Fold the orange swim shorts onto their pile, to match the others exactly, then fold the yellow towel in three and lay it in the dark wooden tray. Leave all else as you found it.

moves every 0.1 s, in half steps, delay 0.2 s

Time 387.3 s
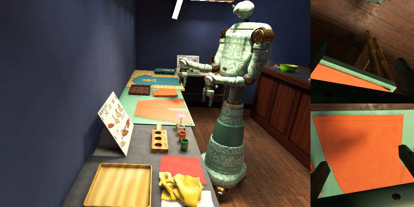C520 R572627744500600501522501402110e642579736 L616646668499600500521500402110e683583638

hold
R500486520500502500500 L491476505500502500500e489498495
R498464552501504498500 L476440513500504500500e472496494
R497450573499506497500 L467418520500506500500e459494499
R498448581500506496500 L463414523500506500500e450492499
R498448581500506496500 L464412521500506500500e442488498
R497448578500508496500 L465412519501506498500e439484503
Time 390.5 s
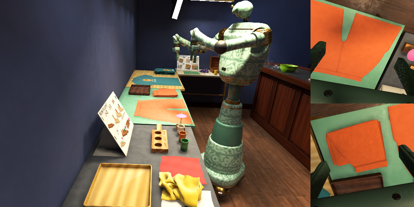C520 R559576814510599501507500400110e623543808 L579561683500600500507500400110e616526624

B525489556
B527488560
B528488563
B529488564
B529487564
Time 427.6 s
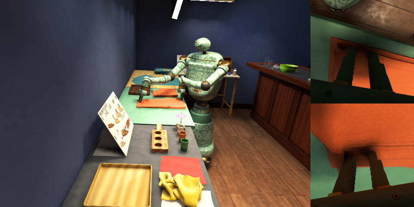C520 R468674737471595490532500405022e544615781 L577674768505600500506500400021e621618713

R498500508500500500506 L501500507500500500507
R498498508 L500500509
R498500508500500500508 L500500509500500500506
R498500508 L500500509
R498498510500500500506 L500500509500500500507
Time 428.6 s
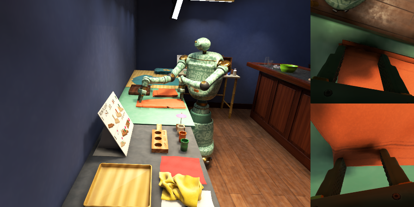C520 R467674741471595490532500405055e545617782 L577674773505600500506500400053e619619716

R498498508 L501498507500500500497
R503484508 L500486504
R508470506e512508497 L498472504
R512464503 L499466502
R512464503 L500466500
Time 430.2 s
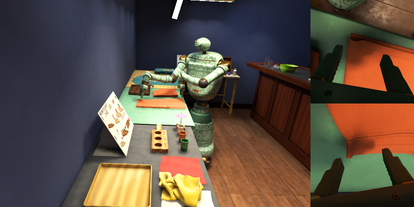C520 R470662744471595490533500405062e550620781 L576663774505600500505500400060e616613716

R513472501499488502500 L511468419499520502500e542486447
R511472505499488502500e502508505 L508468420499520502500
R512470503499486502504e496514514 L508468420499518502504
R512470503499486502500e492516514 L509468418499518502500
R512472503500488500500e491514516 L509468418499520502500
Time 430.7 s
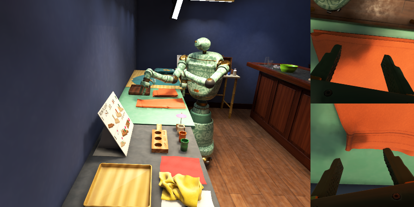C520 R473655745470594486543500410069e552621780 L578654752502600500487500401068e626609702

R513472501500488500500e493508510 L510468421501520503500
R513470501499488502500 L508468420499520502503
R518472504496486505500 L505474426499522502500
R526474505495484506504e516522509 L500480432500526500500
R528476506494482508500e515528516 L497482435498528499500
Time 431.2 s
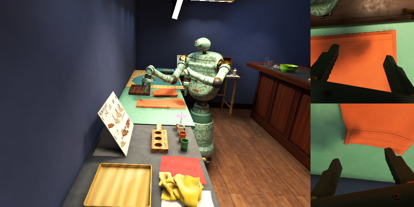C520 R476647745471594482553500415069e551624783 L581646732500600500470500404071e639605691

R528474506491482509500e511528518 L495482434498528499503
R528474506492484507500e512524517 L498482433500528500500
R529474504492484507503e512518512 L499484434500528500500
R529474504492482507500 L497484435497528501500
R526476505494484508500 L497484439497526501500
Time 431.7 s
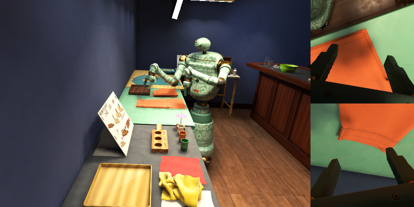C520 R484640747467589470567500425076e555631786 L580641711500600501444501417074e645604687

R516486503496490505500 L500488462500516500500
R506496501 L501496489500506500500
hold
R499498502 L499500502
hold
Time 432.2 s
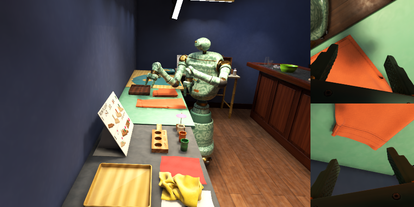C520 R488636747466586463574500432076e558633788 L579638701500600500432501427074e647603686

R499498502503500503500
R495498506507498508500
R490498513513496515500
R485496518522494523500
R481490522530492531500
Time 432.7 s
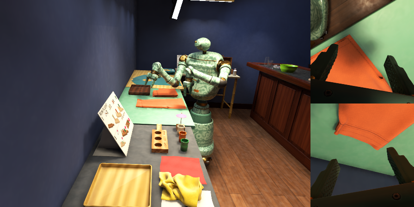C520 R487635748463586466574505433076e558633788 L579638701500600500432500426074e647603686

R478482525537488539500e508510506
R474470528545486547500e512510508
R477456527553484553500e510512511
R480440524561482559500e511516514
R488422517569480565500e512518517
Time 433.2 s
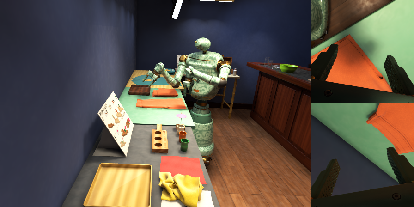C520 R481630755436576489570552451076e559636791 L579638701500600500432500426074e647603686

R496408500575474567500e506518520
R495406473580466565500e491514524
R488416449584460561500e475508526
R489426427590458559500e464504530
R497434411596456559500e456502533
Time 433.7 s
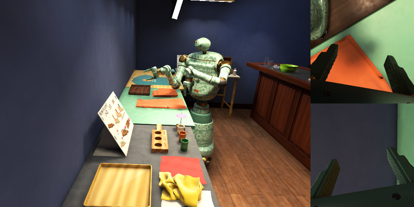C520 R479610754406533505533594511076e561640795 L579638701500600500432500426074e647603686

R512446398599456563500e454500538
R526466389603456569500e454500543
R542490385604458576500e452498546
R555518384602460580500e452494548
R566542389601460583500e452490548
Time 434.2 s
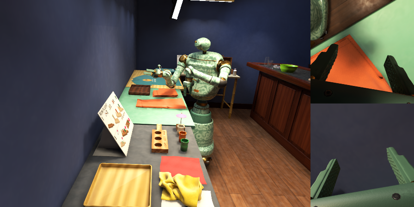C520 R482594726408480467462536585076e550640803 L579638701500600500432500426074e647603686

R567550405588460582500e457488542
R565534424567460579500e464488530
R562512441549460575500e470486517
R565504455539460573500e474484510
R568502467530460573500e476482509
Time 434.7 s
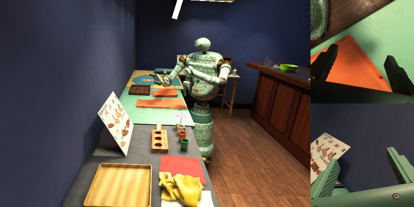C520 R500603700451469419449435556076e540638813 L579638701500600500432500426074e647603686

R574498479523460579500e473478505
R579492486518460590500e466470502
R582490493515460601500e458458501
R579498505514460610500e454450499
R564514518512460609500e456448500
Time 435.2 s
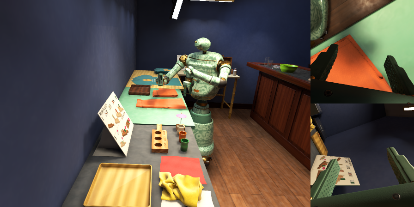C520 R518603693501472404494404527076e533633815 L579638701500600500432500426074e647603686

R546530530512458604500e458448501
R529542537512458600500e462446502
R524548544514456594500e465446499
R543548550522450582500
R571554557533444568500
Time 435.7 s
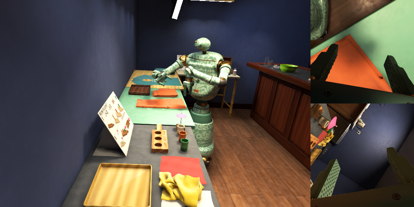C520 R534611699550514415574442534076e522620815 L579638701500600500432500426074e647603686

R578558564542448561500
R562560572546454558500
R531556576544462558500
R504550574540468556500
R485540570536474552500
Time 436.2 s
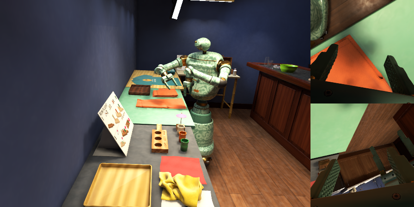C520 R549626714557566451578474557076e516605812 L579638701500600500432500426074e647603686

R474528563531480547500
R468520556528484546500
R466512546523486541500
R467506538519490535500
R471500531514492526500
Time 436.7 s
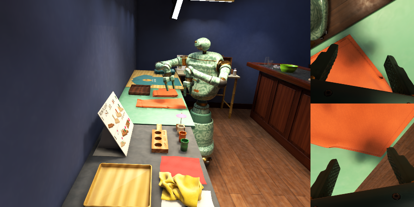C520 R544638733521597489572493569076e513593809 L579638701500600500432500426074e647603686

R477498522511494520500
R484498515509496515500
R492498507505498509500
R498498504
hold
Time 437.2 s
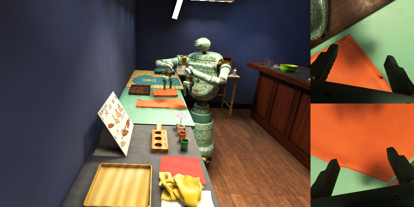C520 R537638740501600500568500573076e512586808 L579638701500600500432500426074e647603686

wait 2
B500502497
B502507489
B504513478
B506519467
B508526457
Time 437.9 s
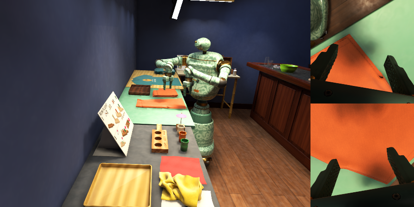C520 R537638741500600500569500573076e513586809 L578638701500600500431500427074e646603685

B510531448
B512536440
B513540433
B515543427
B516545424
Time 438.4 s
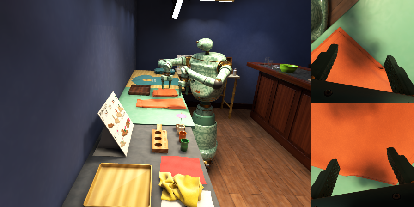C520 R533638746500600500580500560076e522586817 L568638699500600500420500440074e632603672

B516547422
B516547421
B516546422
B515544426
B514542430
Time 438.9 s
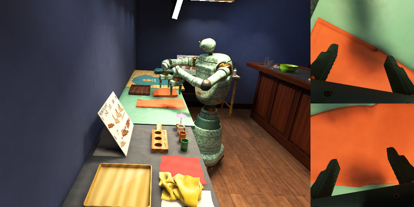C520 R530638755500600500594500534076e540586827 L550638701500600500406500466074e604603657

B513539435
B511534443
B509529452
B507523461
B506517471
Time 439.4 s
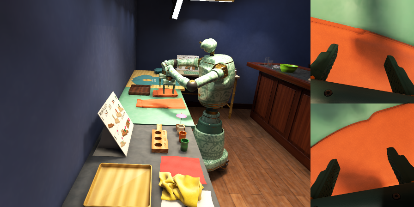C520 R529638764500600500600500509076e557586832 L535638707500600500400500491074e576603651

B503510483
hold
hold
hold
hold
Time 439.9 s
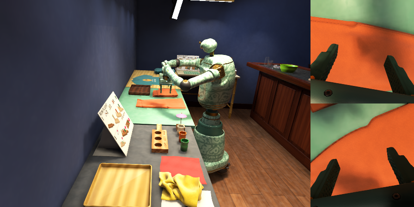C520 R530638768500600500600500500076e563586832 L530638710501600500400501500074e566603651

hold
hold
R502502501 L502502501
R501524498 L501522503
R502546496 L503546503
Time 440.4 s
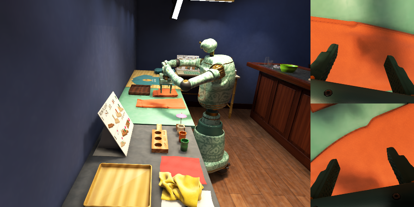C520 R530638768500600500600500500076e563586832 L530638710500600500400500500074e566603651

R502556496 L503556503
R503556497 L502556505
R503556497 L502554505e518546513
R503556497 L502556505e520548514
R502556496 L502556505e520544514
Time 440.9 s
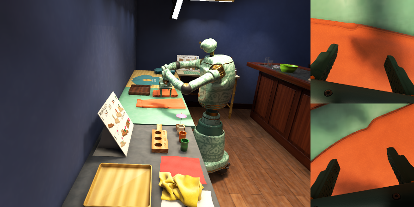C520 R530650767500600500600500500076e564593831 L530650711501600500400501500074e569612652

R502556496499498502500 L503554503e520540514
R502556496 L503554503
R503554497 L504556506
R504554495502500501500 L502556505500498500500
R502552496 L503550503
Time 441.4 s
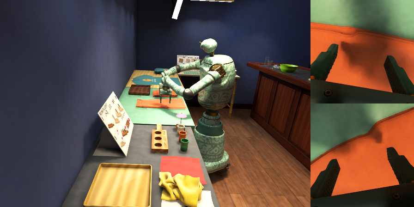C520 R531665766500600500600500501076e566603829 L531665713501600500400501500074e574623656

R501532498 L503530503
L502510501
hold
R500504500
hold
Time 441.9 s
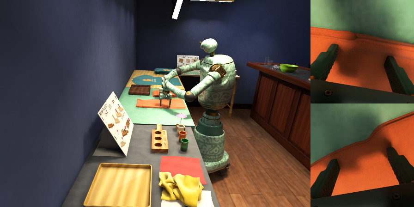C520 R531675765500600500600500501076e567609827 L531674713500600500400500499074e577628659

hold
R500506500
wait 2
R500506500500500500490 L502508501501500498492
R500506500500500500490
R500506500499500502503
hold
R502506501500500500490 L503508499499500497493
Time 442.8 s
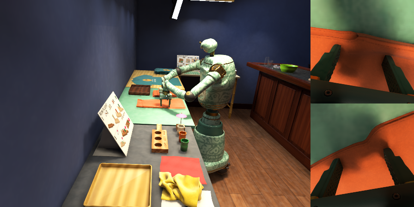C520 R531675765500600500600500501066e567609827 L531674714500600500400500499067e577628659

R502506501500500500490
hold
R499506502500500500503
R499506502500500500494 L503508499501500498492
R499506502500500500490
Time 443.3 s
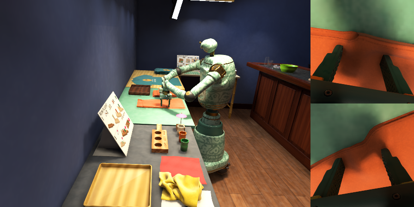C520 R531675765500600500600500501060e567609827 L531674714500600500400500499060e577628659

hold
hold
R501506503502500501494 L501508498498500499493
hold
R499506502500500500492 L503508499499500497493
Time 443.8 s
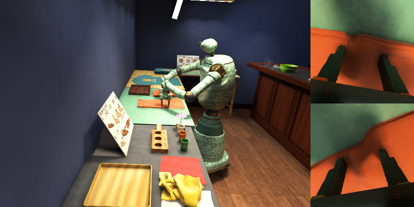C520 R531675765500600499600500501053e567609827 L531674714500600500400500499053e577628658

hold
R501506503500500500492 L501508498501500498492
hold
R499506502502500501493 L503508499498500499492
hold
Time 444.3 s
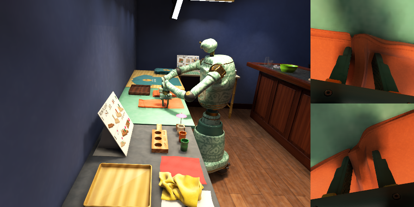C520 R531675765500600499600500501032e567609827 L531674714500600500400500499033e577628659

R500506500500500500492 L501508498499500497492
hold
R501506503
R501506503500500500490 L501508498500500500492
R501506503500500500490
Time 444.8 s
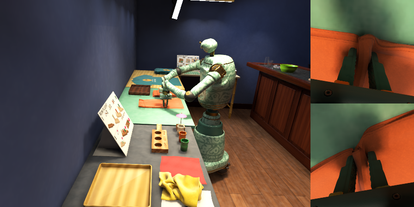C520 R531675765500600500600500501020e567609827 L531674714500600500400500499019e577628659

R501508503
hold
R501508503501500498495 L499506497498500499493
L499506497498500499493
hold
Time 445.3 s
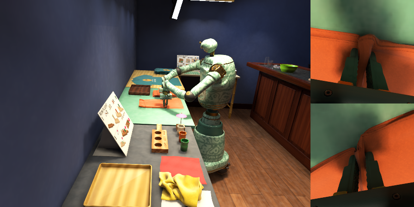C520 R531675765500600499600501501010e567609827 L531674714500600500400500499010e577628659

hold
R501508503502500501495 L499506497500500500495
hold
hold
hold
hold
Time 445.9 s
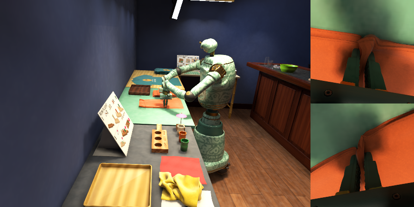C520 R531674765499600500600501501009e567609827 L531674714500600500400500499010e577628659

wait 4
R501498503 L499494497
R503484503 L499480497
R501474503 L499470497
R499466502 L499466497
R502456501 L501458498
R499448502499500502500 L500448500499500502500e485474495
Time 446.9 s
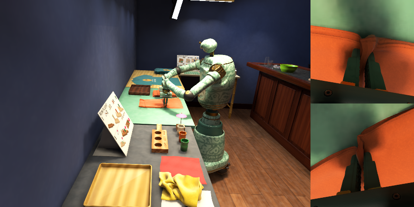C520 R531670765499600500600501501007e566607828 L531670714500600500400500499009e576626658

R499444502 L498444499e485472495
R500444500501502503500 L498444499499500502500
R500446500501500503500 L498446499499500502500
R498444499 L500446500499500502500
R500444500499500502500 L500444500501500503500
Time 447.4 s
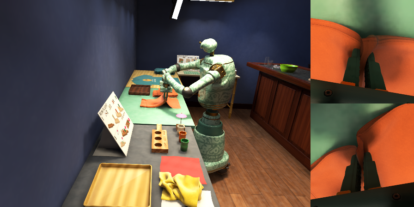C520 R531656765497600500600503501007e565599830 L530656714498600500400498499009e572619656

R500444500 L500444500
R500444500501500503500 L500444500499500502500
R498448499 L498448499499500502500
R499468502 L500468500
R502488501500500500500
